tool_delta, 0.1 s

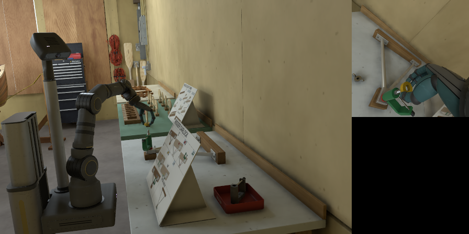R -169 398 1725, -1 100 0, 98 1 -18, 23, tips 13 21 104, 18 57 105, 3 57 105. Base. Camera 587, -1 21 98, 100 6 0

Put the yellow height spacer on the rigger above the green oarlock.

R497503519500500507485t501509498i500492498m500496499 B500500500
